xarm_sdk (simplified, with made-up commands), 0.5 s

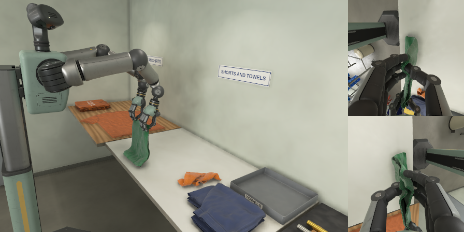R 547 -114 237, -31 2 -95, -95 -1 31, 3, tips 0 -6 142, 23 4 144, 0 15 147, -23 7 145. L 551 52 252, -31 -12 -94, 95 -5 -31, 3, tips 0 6 142, 23 -5 144, 0 -14 148, -23 -4 144. Base. Camera -41 -1260 722, 54 79 -30, 83 -55 5
right.set_servo_cartesian([547.4, -114.4, 237.0, 162.0, 1.2, -89.7])
right.set_gripper_position(20)
right.move_thumb(0.0, -6.1, 142.2)
right.move_index(23.0, 3.5, 144.2)
right.move_middle(0.0, 14.6, 147.4)
right.move_ring(-23.0, 7.1, 144.7)
left.set_servo_cartesian([551.4, 51.9, 252.5, -161.8, 7.4, 89.5])
left.set_gripper_position(17)
left.move_thumb(0.0, 6.1, 142.4)
left.move_index(23.0, -5.2, 144.5)
left.move_middle(0.0, -14.1, 147.6)
left.move_ring(-23.0, -4.2, 144.4)
base.move(0.0, 0.0, 0.0)

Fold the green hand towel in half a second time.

right.set_servo_cartesian([578.9, -114.7, 213.9, 166.9, 1.1, -90.0])
right.set_gripper_position(0)
right.move_thumb(0.0, 1.3, 138.9)
right.move_index(23.0, 2.1, 143.6)
right.move_middle(0.0, 5.2, 143.6)
right.move_ring(-23.0, 5.4, 143.8)
left.set_servo_cartesian([585.4, 51.5, 229.8, -167.3, 7.3, 89.6])
left.set_gripper_position(0)
left.move_thumb(0.0, -1.0, 138.6)
left.move_index(23.0, -4.1, 144.1)
left.move_middle(0.0, -3.1, 143.3)
left.move_ring(-23.0, -2.3, 143.4)
base.move(-0.1, 0.0, 0.0)
